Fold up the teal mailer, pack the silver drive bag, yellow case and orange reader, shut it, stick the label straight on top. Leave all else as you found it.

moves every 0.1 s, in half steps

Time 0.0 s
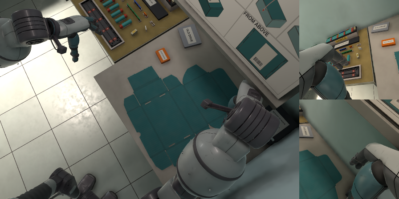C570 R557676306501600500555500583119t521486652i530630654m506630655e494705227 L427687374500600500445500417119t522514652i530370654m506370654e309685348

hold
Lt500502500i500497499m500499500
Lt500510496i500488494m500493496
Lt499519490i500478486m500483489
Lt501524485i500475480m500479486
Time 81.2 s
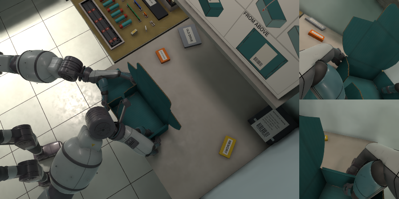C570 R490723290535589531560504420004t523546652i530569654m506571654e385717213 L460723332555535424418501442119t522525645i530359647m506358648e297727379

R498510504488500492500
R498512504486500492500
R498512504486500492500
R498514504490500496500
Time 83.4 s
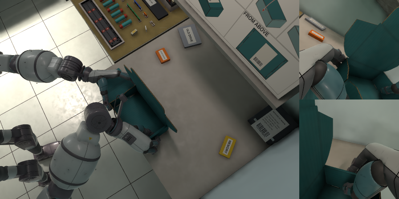C570 R489724290541589520559491420003t524547651i530571654m506570654e386716213 L459723332554535424418501442119t522515650i530366649m506366651e297727380

hold
hold
hold
R502506500504500504500t501514495i499490497m500494497 Lt500485503i500509503m500507502
R504502498510500508500t501510497i499493498m500495498 Lt500500499i500501500m500501500
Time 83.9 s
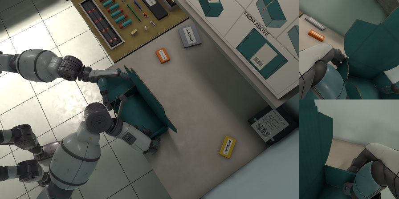C570 R489724290540589521559492420003t523547651i530571654m506570654e386717213 L459723332554535424418501443119t522514650i530365649m506365651e297727380

R506498498516500510500t501507498i500495499m500496499 Lt500501500i500500499m500500499
R504494498520500512500t501506499i500496499m500497499 Lt500501499i500500499m500500499
R502494496520500512500t501505498i500498499e498500498 Lt500500499m500499499
R502494496518500510500t500504498m500497498 L502500498500498500500t500500499i500499499
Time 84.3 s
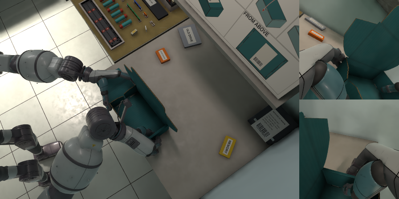C570 R490723290533588533559508420006t523545652i530570654m506571655e385717213 L460723332554535424418501442119t522517649i530364648m506364650e298727379

R502496498512500506500t500503499 Lt500502498i500497498m500497498
Ri500499500m500498499 L504500498500498500500
Rt501504499 L504500498500498500500
L502500498500498500500i500501501
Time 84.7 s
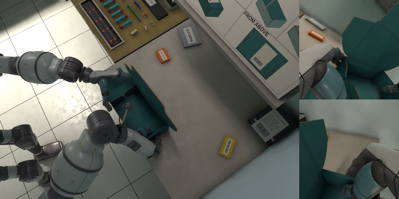C570 R490722290531587538559513421007t522543652i529570654m505571654e385717213 L461723331555535425419501441119t522519647i530361646m506361648e298728377

Rt501504499 Lt500500501m500501500
hold
Rt500503499
hold
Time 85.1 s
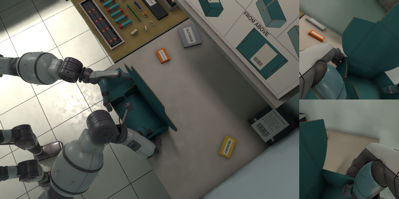C570 R490722290531587538559513421007t522543653i529570654m505571654e385717213 L461723331556535425420501441119t522519648i530362647m506362648e298728376

hold
hold
L500498498
L498498498
hold
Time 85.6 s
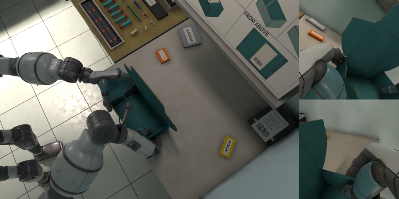C570 R490722290531587538559513421008t522542653i529570654m505571654e385717213 L461722331556535425419501441119t522519648i530362647m506362648e298729376

hold
hold
R500504500 Lt500504498i500497498m500497498
R502506502 Lt497506497i500494497m500496498
Lt497506497i500494497m500496498
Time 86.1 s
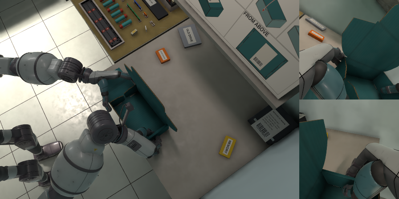C570 R490723290531587538559513421008t522542653i529570654m505571654e385717213 L460722331556535425419501441119t522521647i530361646m506360647e298729376

Lt497504498
Lt499503499i500499500m500498500
Lt502502499i500500501
hold
Li500501501
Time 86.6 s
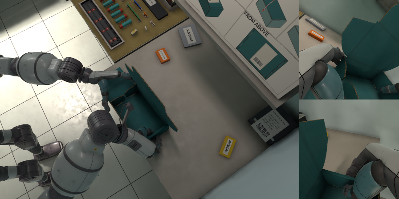C570 R491723290531587538559513421007t522542652i529570654m505571654e385717213 L460722331556535425419501441119t520527644i530356644m506356646e298729376

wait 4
Lt500501500
hold
hold
Rt501503500m501499500 L504500504
L508500506
Rt500502500i501500500
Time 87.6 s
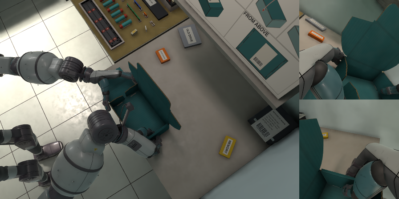C570 R491723290531587538559513421008t522542653i529570654m506571655e385717213 L461722332556535425419501441119t521527644i530357645m506356646e298728377

hold
hold
R500498502t501506498i499498499
Rt502518494i499492497m500495498
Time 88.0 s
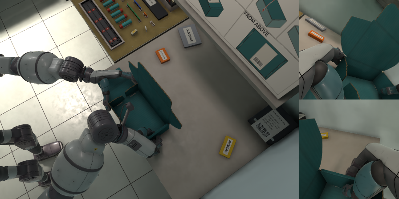C570 R491723290531587538559513421007t522543653i530570654m506571655e385717213 L461722332556535425419501441119t521527644i530357645m506356646e299728377

R502500502t504530488i499484494m500491496
Rt505535484i499480491m500488494
hold
Ri500479491m501487494
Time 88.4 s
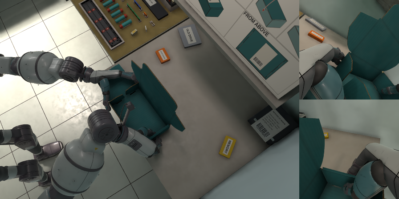C570 R491723290531587538559513421003t522547652i527570654m505571654e385717214 L461722332556535425419501441119t521527644i530357645m506356646e299728377

hold
hold
R498506502490500496500
R496512504480500490500
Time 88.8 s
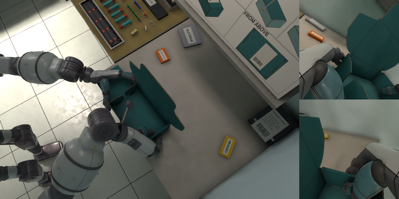C570 R491724290533588533560508420003t524547652i531569654m506571654e385717214 L461722332556535425419501441119t521527644i530357645m506356646e299728377

R496516506476500486500
R498522506476500486500
R500526504478500488500
R500530504480500492500t502530486i497477489m500487494e506498498
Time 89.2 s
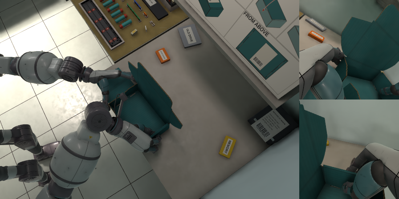C570 R490724291543588519559488420002t525548651i531571655m506571654e386717214 L461722332556535425419502441119t521527644i530357645m506356646e298728377

R502530502486500496500
hold
hold
Lt500498501i500502501m500502501
Lt500494503i500505503m500505503
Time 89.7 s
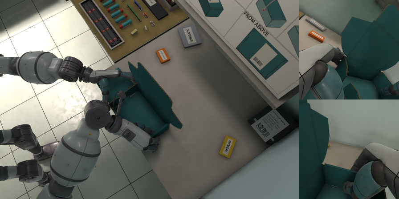C570 R490724291545588515559483421002t524549651i525571654m506571654e387716213 L461722332556535425419501441119t521527644i530357645m506356646e298728377

Lt500491505i500506504m500509506
Li500499500m500511507
Lt501502498m500511505
Lt501490502i500510503m500501498
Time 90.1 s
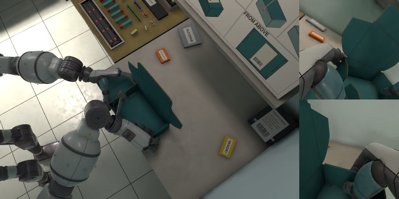C570 R490724291545588515559483421002t524549651i525571654m506571654e387716213 L461722332556535425419501441119t521525646i530357646m506364653e298728377

Lt501476506i500520507m500505499
Lt501464508i499525507m500509499
Li499521506m500511501
Lt501471505i499519505m500513502
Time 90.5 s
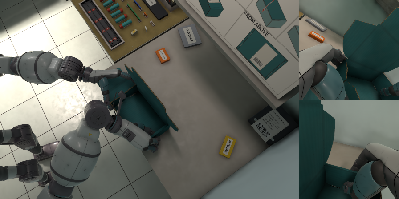C570 R490724291545588515559483421002t524549651i525571654m506571654e387716213 L461722332556535425420502441119t521516649i530366649m506366651e298728377

hold
hold
Lt501471504
hold
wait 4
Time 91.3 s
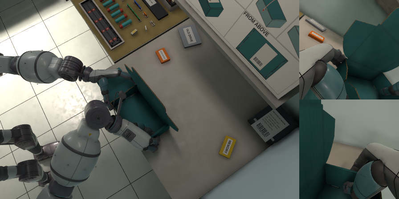C570 R490724291545588515559483421002t524549651i525572654m506571654e387716213 L461722332556535425419502441119t521515650i530366650m506366651e298728378

Lt500486503i500509503m500507501
Lt500501500i500501500m500501500
Li500500499m500499500
Lt500501499i500500499m500499499
Lt500500499i500499500
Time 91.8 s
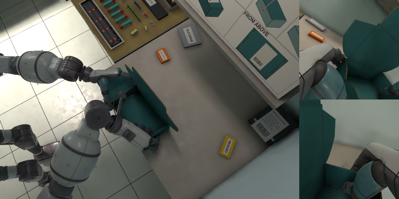C570 R490724291545588515559483421002t524549651i525571654m506571654e387716213 L461722332556535425419501441119t521517649i530364648m506364651e299728378

Lt500501499i500499500m500499499
Lt500501499i500499500m500499499
Lt500501499i500500499m500499499
hold
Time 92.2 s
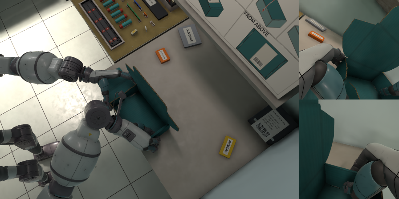C570 R490724291545588515559483421002t524549651i525571654m506571654e387716213 L461722332556535425420502441119t521519647i530362647m506363649e299728377

hold
Li500501500
L500504502500498500500
hold
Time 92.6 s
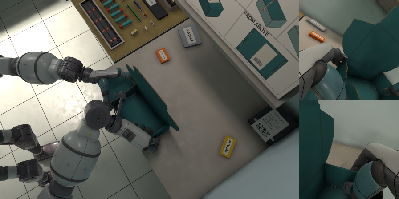C570 R490724291545588515559483421002t524549651i525571654m506571654e387716213 L461722332556535425420502440119t521519647i530362647m506363649e298729376

R502528498 Lt500499500
hold
Li500501501
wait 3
L504504500500500502500t500500501
L506506500i500502501
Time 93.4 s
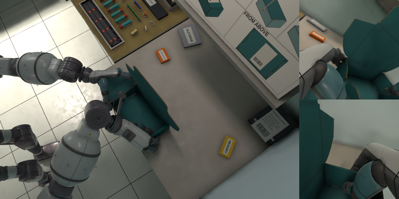C570 R490724291545588515559483421002t524549651i525571654m506571654e387716213 L461722332557535426420501440119t521519647i530362647m506363649e298729375

Li499502501
Lt499499500
Lt499498500
hold
Lt500503499i500496498m500499500
Lm500502503
Lm500506504
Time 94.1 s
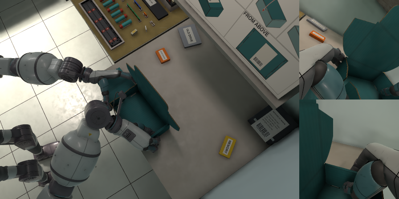C570 R490724291545588515559483421002t524549651i525571654m506571654e387716213 L461723332557535426420501440119t521521647i529360646m506362650e298729375

Lt501502500i500497499m500509505
Lt501490503i500505502m500502499
Lt501475506i500514505m500506499
Lt500463507i500523507m500511500
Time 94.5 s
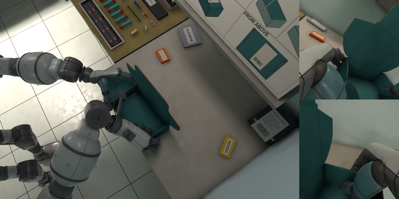C570 R490724291545588515559483421002t524549651i525571654m506571654e387716213 L461723332557535425420501440119t522518648i529363648m506364651e298729376

Lm500513501
Lm500514502
Lm500514502
hold
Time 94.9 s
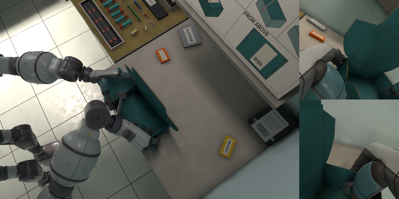C570 R490724291545588515559483421002t524549651i525572654m506571654e387716213 L461723332556535425420501441119t521514650i530366649m506365651e298728377

Lm500515502
hold
hold
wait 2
Rt501526489i504477491m501488495
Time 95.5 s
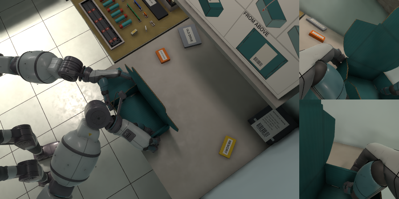C570 R490724291545588515559483421002t524549651i525572654m506571654e387716213 L460722332556535425419501441119t521514651i530365649m506365651e298728377

Rt500519493i504481493m501490496
R504524500t499513496i504485495m500492497
R506522500t498506499i502489497m500494498
R506518500502500504500t497503500i501492498m500496499 Lt500471503m500517502
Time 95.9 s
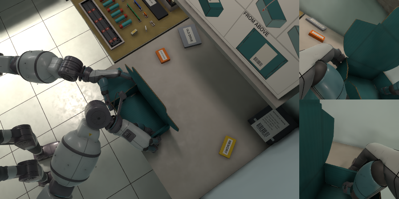C570 R490724291545588515559483421003t525548652i529572655m506571655e387716214 L461722332555535425419501441119t522514651i530364648m506364651e298728378

R504516502504500504500t497501500i500494498m500497499
R502512502t497501499i500496498m500498499
Rt498500500i500497499
R500510502t499500500 Lt499479502i499513503m500513502
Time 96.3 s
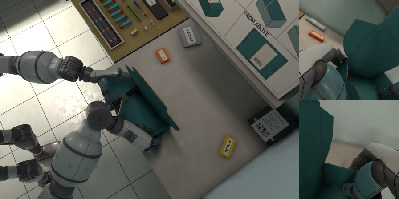C570 R491725291544588516559485421005t524545652i529572655m506571655e387716214 L461723332555535425419501441119t522513651i530364648m506364651e298728378

R500510502500500502500t499500500m500499499 Lt498485502i499510503m500511502
R498508502t500499500i500497499m500499500 Lt498490501i500508502m500510502
Rt499499500 Lt498493500i500507502m500510502
Lt498495500i500506502m500512502
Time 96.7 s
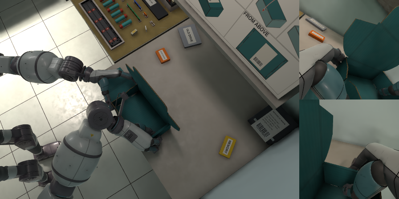C570 R491726291544589516559486420008t523544653i530572655m506572655e387716214 L461723332555536425419501441119t522513651i530363648m506363651e298728377

Lt498491501i500509503m500515502
Ri500498499 Lt498477503i499517505m500519503
Ri500499500m500499500 Lt498473504i499518505
Ri500501500m500501500 Lt498471504i499519505m500520503
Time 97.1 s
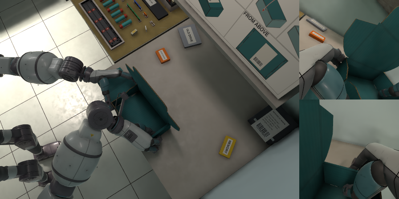C570 R491726291543589516559486420008t522543653i530573655m506572655e387716214 L461723332556536425420501440119t522514650i529365649m506365652e298729376

Rt500499500
Ri500501500m500501500
Rt500498500i500501500m500501500
Rt500496500i500503500m500503500
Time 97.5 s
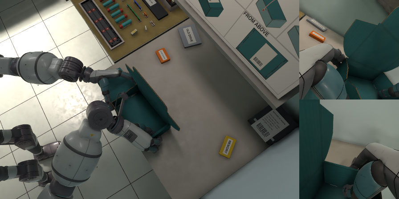C570 R491726291543589516559486421012t522542653i530575655m506574656e387716214 L461723332556535425420501440119t522515650i529366649m506365652e298729376

Rt500493500i500507499m500509499
Rt500491501i500510499m500512499
Rt499493500i500507499m500508499
Ri500503500m500502499
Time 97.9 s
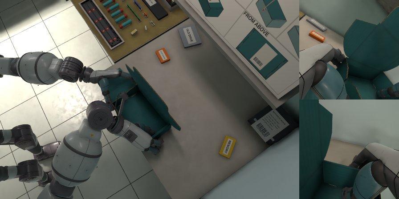C570 R491726291543589516559486421029t522535653i530584654m506585655e387716214 L461723332556535425420501440119t522514651i529365649m506365652e298729376

Rt499497500m500499500 Lt497479503i500514505m500516503
Lt497485502i500510503m500513502
Rt499498501i500499500 Lt497488502i500508503m500512502
Rt499498501 Lt497491501i500506502m500510502
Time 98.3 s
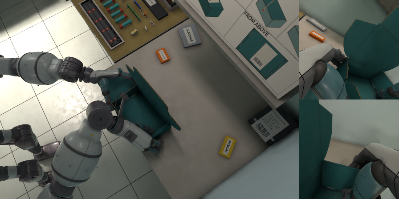C570 R491726291543589516559486421030t522533653i530584654m506584655e387716214 L461723332556535425420501440119t522514651i530364649m506364652e298729376

Lt498494501i500505502m500509502
R502498500502500502500 Lt497484502i500512503m500515502
R506478500520500512500t499498500 Lt498472503i500519505m500520502
R510452500538498522500e506496508 Lt498471504
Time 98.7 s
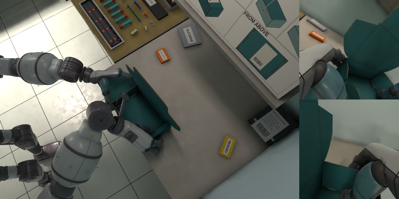C570 R491725291541589519559489420032t521531654i530583654m506584655e387716215 L461723332557535426420501440119t522514650i530365649m506365652e298729375

R512436490544498526500t500501500e510492506 Lt498469504i499520505m500521503
R512438480544500526500t500503500i500499500m500498500e510494508
R510458478538502522500t500506500i500496500m500495500 Li499519505
R510478482528502518500t500506500m500495500
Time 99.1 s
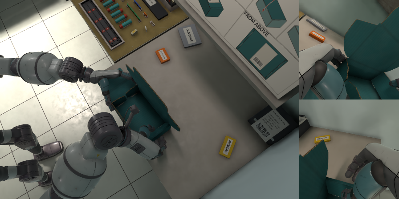C570 R492713290525584547558526423030t521533653i530583654m506583655e388716216 L461723332557535426420501440119t522515651i530366649m506366653e298729376

R510494488518500512500t500505500i500496500m500495500
R510502490512500508500t500502499i500499500m500499499
Rt501509498i500494499m500496499 Lt497473504i499518505m500518503
Rt500501500i500498500m500499500 Lt497481503i499513504m500515502
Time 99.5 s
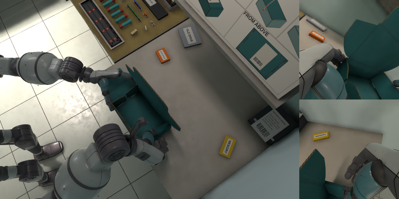C570 R494711287518579558555541427018t521540653i530578654m506577654e388716217 L461723332556536425420501440119t522514651i530365649m506365653e298729376

Rt500504499i500498499m500498500 Lt497487502i500509503m500512502
Rt500497501i500501501m500501501 Lt497490502i500506503m500511502
Lt497492502i500505502m500509502
Rt500497501m500501500 Lt497489502i499507502m500513502
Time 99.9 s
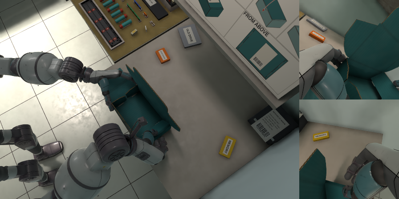C570 R494711287518579558555540427015t522541653i530576654m506576654e388716217 L461723332557535426420501440119t522516650i530364649m507365653e298729375

Lt498475504i499514504m499516502
Lt498466504i499518504m499518501
R498488502492490490500t500497500i500503500m500503500 Lt498465505i499519505m499519502
R496466506474474474500t500493500i500506500m500506500 Lm500519502
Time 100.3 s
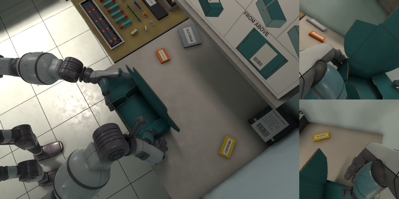C570 R494710288519580556558537428018t522539653i530577655m506577654e388716216 L461723332557535426420501440119t522516650i530366650m506367653e298729376

R494462512462462464500t500490500i500510500m500509500
R494478518460458460500t500489500i500510500m500510500e510474430
R494498524460456458500e502476428
R494506524460456458500t500496500i500504500e498478432
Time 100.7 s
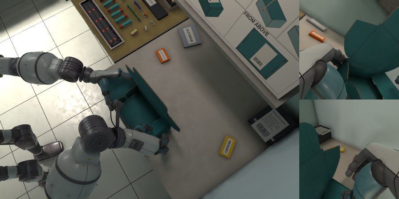C570 R493705290530588537583496444040t521528653i530588655m506588654e391710202 L461723332556535425420501440119t522516651i530366650m507366653e298729376

R492508524460458460500e496478436 Lt498469504i499516504m500517502
R492510524460458460500e496476438 Lt498477504i499512503m500514502
R492510526462456460500e496474440 Lt498485503i500507502m500512502
R492512524462456460500e496472440 Lt498489502i500505502m499510502
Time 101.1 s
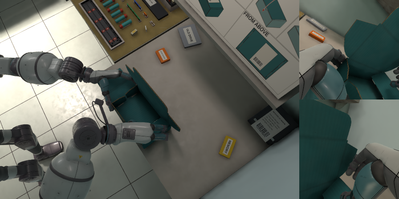C570 R492706295547586522588457480043t521526653i530590655m506589654e391705190 L461723332556535425420501440119t522516651i530365650m507366653e298729376

R494514522462458460500e498472444 Lt498491502i500503502m499509502
R494516518466460464500e498474452 Lt498492502i499502501m499508501
R496522512476470474500e494482464 Lt498483504i499509503m500514502
R500532504490486488500e490496484 Lt498469505i499518505m500518502
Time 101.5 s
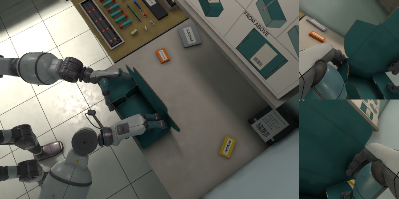C570 R491709299563576516574435517043t521526653i530590655m506589654e391700180 L461723332557535426420501440119t522517650i530365650m506366653e298729376

R506532496498494496500 Lt499464505i499519505m500519502
R510520488500492500500 Lt499464505i499520505m500520502
R514508482502488500500
R516504478502486500500
